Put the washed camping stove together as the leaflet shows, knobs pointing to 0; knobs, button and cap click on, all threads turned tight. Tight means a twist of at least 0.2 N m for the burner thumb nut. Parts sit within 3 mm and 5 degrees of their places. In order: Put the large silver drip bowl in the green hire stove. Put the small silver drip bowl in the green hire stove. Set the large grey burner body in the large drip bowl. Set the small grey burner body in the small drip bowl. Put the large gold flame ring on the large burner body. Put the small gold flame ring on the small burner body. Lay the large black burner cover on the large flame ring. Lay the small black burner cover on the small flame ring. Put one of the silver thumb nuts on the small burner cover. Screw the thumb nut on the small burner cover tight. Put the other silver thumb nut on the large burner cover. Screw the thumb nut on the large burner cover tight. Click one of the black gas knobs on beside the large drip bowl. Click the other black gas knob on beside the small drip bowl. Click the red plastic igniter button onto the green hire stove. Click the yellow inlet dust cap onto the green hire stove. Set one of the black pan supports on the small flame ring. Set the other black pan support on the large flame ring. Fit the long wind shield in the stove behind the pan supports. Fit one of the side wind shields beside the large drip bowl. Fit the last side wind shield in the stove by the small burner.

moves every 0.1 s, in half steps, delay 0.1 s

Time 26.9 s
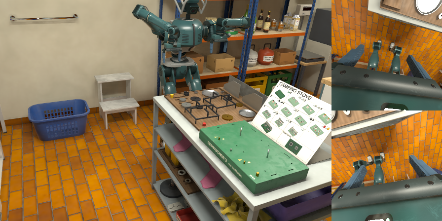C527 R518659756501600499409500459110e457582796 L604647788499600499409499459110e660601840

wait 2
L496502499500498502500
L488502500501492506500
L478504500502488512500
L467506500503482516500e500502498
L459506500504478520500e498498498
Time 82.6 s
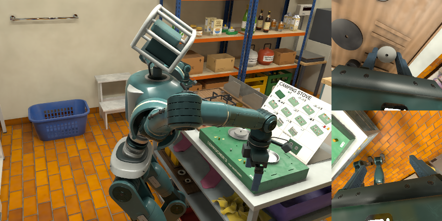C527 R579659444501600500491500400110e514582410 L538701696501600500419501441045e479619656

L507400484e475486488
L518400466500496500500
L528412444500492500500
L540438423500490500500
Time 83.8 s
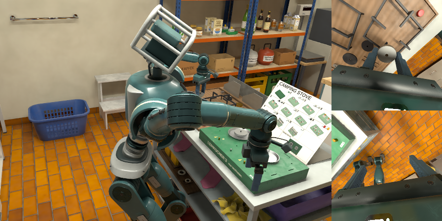C527 R579659444501600500491500400110e514582410 L562676647501600500433501426045e488616658

L551500396500488500500
L551500396498486500500
L552500398498486500500
L552500398500486500500
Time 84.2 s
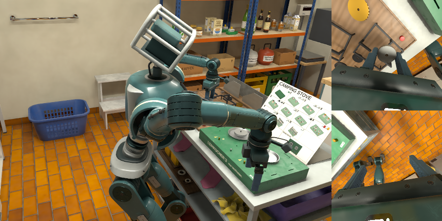C527 R579659444501600500491500400110e514582410 L573676626500600500440500420045e507622661

L554500398500486500500
L553498396500486500500
L552500398500488500500
L552500398500488498500
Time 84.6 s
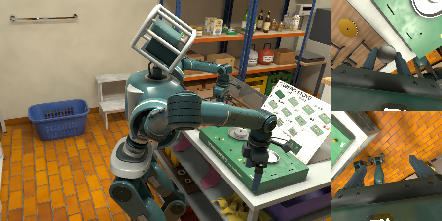C527 R579659444501600500491500400110e514582410 L584676604500600501448500414045e532633657

L552500398498486498500e611528444
L553498396498486500500
L553498396500488500500
L551500396500488500500
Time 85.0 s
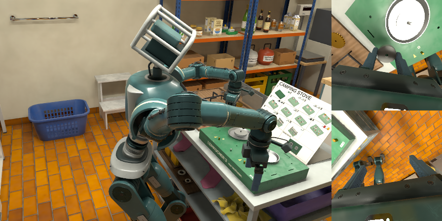C527 R579659444501600500491500400110e514582410 L595675583499600500457500410045e555639643

L551500396500486498500e582494421
L552500398500486498500e574484418
L554498398500488498500
L552500398500488500500
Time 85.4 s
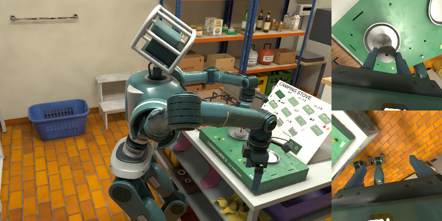C527 R579659444501600500491500400110e514582410 L605675561500600501466501406045e571637625

L552500398498488498500
L554500398498486498500
L554500398500486498500
L552500398500488500500
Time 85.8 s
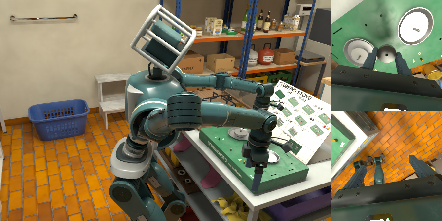C527 R579659444501600500491500400110e514582410 L616675540499600501475500403045e581637604

L549502407500488498500
L538510432
L524520457498494498500
L512518479
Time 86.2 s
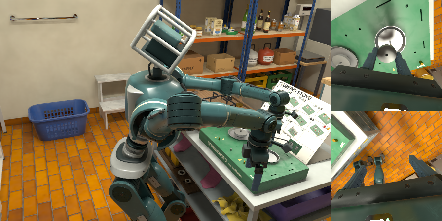C527 R579659443501600500491500400110e514582410 L624677524499600501481500402045e583636586

hold
hold
hold
L500504500
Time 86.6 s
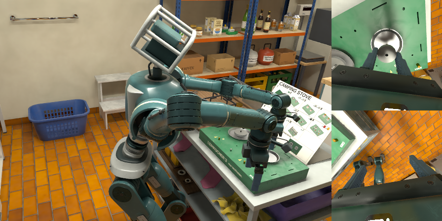C527 R579659444501600500491500400110e514582410 L624678523500600500482500402045e583636585

L498508498500500498500
L498514498
L500516500
L500522502
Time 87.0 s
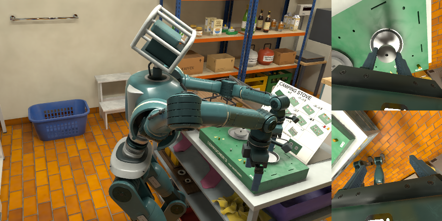C527 R579659444501600500491500400110e514582410 L624681523501600500482500402045e583638586

L500530500e499504504
L500534500e498510502
L500534500
L500534500
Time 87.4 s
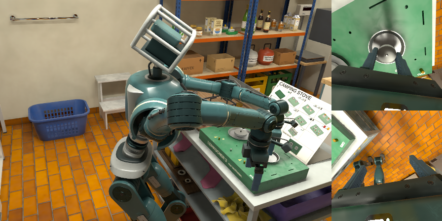C527 R579659444501600500491500400110e514582410 L624688523500600500482500402045e583640586

L500528500
L500518500
hold
hold
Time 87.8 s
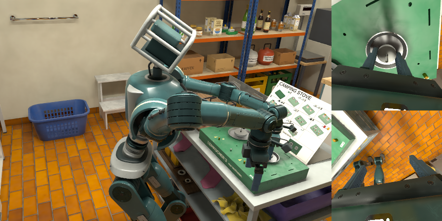C527 R579659444501600500491500400110e514582410 L624692523501600500482500402045e582642586

hold
L500500500500500500527
hold
hold
hold
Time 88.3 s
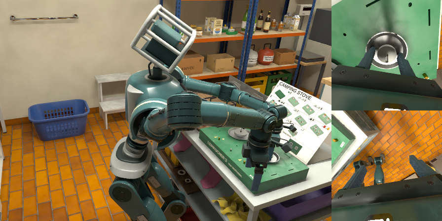C527 R579659444501600500491500400110e514582410 L624692523501600500482500402066e582642586

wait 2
L500498500
hold
L500484500
L498460502
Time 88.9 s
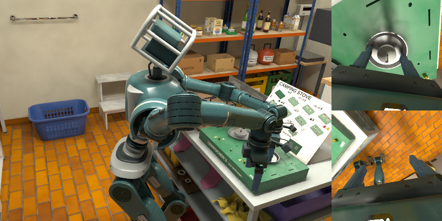C527 R579659444501600500491500400110e514582410 L624691523501600500482500402072e582642586

L496440521500498500500
L491436551500492500500
L487450580500488500500
L481476601500486502500e484490597
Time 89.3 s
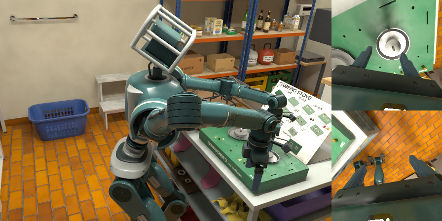C527 R579659444501600500491501400110e514582410 L622679533501600500486500401072e582638595

L479494612500486502500e475500603
L480500616500486502500e467504602
L479502614500486502500
L479502614500484502500
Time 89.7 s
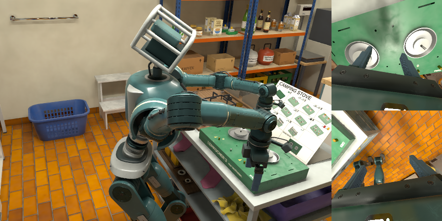C527 R579659444501600500491501400110e514582410 L618678556501600500496500400072e576638617

L479500614500484502500
L479500614502484500500
L481500614502486500500
L479502614500486502500
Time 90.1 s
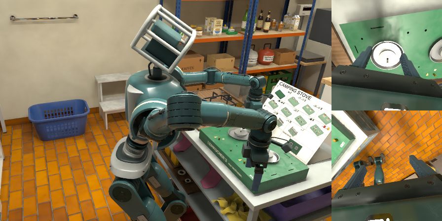C527 R579659444501600501491501400110e514582410 L614678580501600500508500400072e564638634

L479500614500484502500
L479500614500484500500e432486560
L481500612500486500500e431484554
L481500614500486502500e432482548
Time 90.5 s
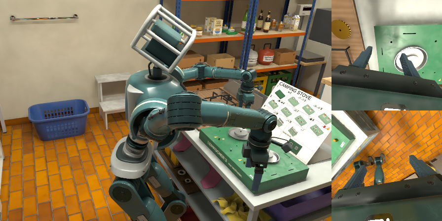C527 R579659444501600500491501400110e514582410 L610678604501600500518500402072e550636647

L481500614500484502500
L481500614500484500500
L481510612502486500500
L480526608502486500500
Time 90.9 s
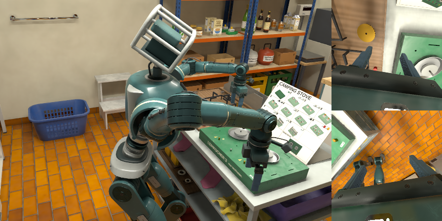C527 R579659444501600500491501400110e514582410 L606679627500600500529500404072e536633655

L483550591500488500500
L488576565500490500500
L493586538
L497576517
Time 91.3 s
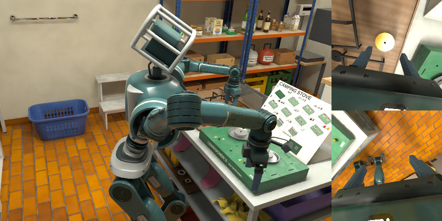C527 R579659444501600500491501400110e514582410 L603692642500600500536500407072e530634657

L499550504
L500522500
hold
hold
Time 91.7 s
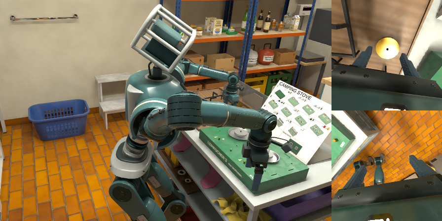C527 R579659444501600500491501400110e514582410 L603699643500600500536500407072e530635657

L500500500500500500505
hold
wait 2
L500502498
L499518496
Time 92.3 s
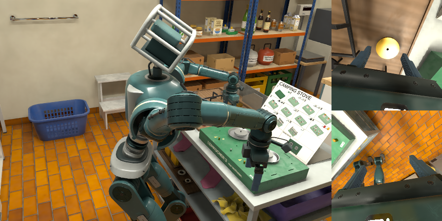C527 R579659444501600500491500400110e514582410 L603699643500600500536500407077e530635657

L499536496502498500500
L500542498
L500536498
L500520500
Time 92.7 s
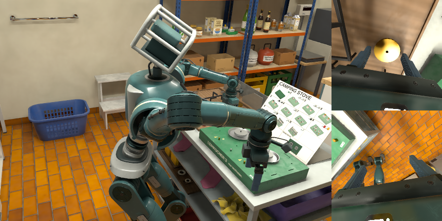C527 R579659444501600500491500400110e514582410 L603706642500600501536501407077e531637657

hold
hold
hold
L500498500500500498460
L500500500500500498460
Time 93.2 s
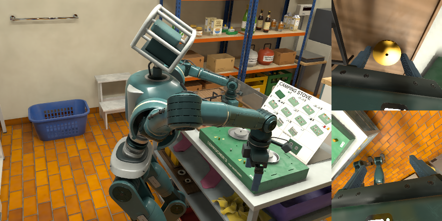C527 R579659444501600500491500400110e514582410 L603707642500600501536501407077e531637657

L500500500500500500460
L500500500500500500460
L500500500500500500490
L500500500500500500490
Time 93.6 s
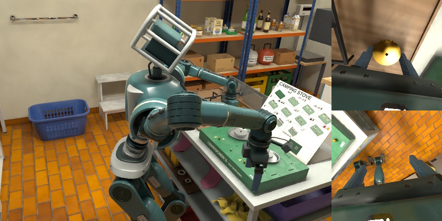C527 R579659444501600500491500400110e514582410 L603707642501600501536500407067e530637657

L500486500500500500490
L500462500
L501430496
L502406489
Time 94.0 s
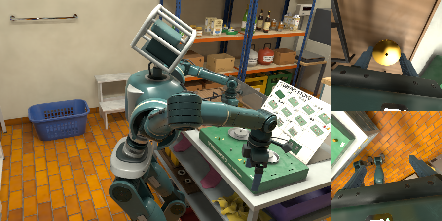C527 R579659444501600500491500400110e514582410 L603702642501600501536500407067e530635657

L501398473
L500404449
L501426422500500502500e527492493
L502450404
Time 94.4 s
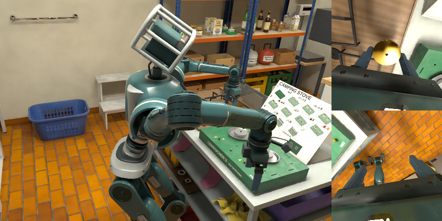C527 R579659444501600500491500400110e514582410 L603682634501600501537500407067e532633657

L501472392
L502488385
L502496384
L502500385
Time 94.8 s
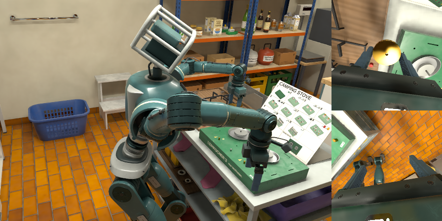C527 R579659444501600500491500400110e514582410 L604677612501600501537501407067e543635652

L502500385498500502500
L502498385
L500498386e565510447
L501498390e562504443
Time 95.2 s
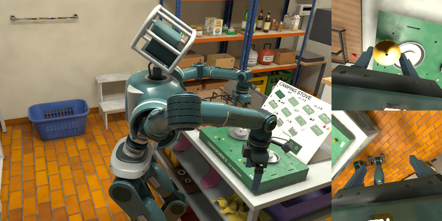C527 R579659444501600500491500400110e514582410 L604677588499600501537501407067e557638641

L503504408
L502516435
L499518465
L499512486
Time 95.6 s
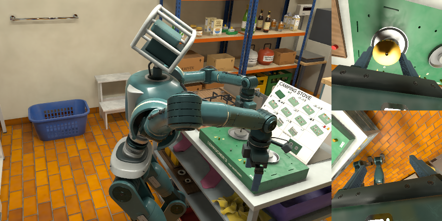C527 R579659443501600500491500400110e514582410 L604679571499600501537501407067e565639633

hold
hold
hold
L498504502500500498500
L500508502499500496500
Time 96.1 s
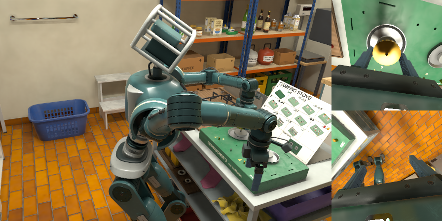C527 R579659444501600500491500400110e514582410 L604680570500600501537501407067e565640633

L500512502
L500514500
L500520500
L500526500
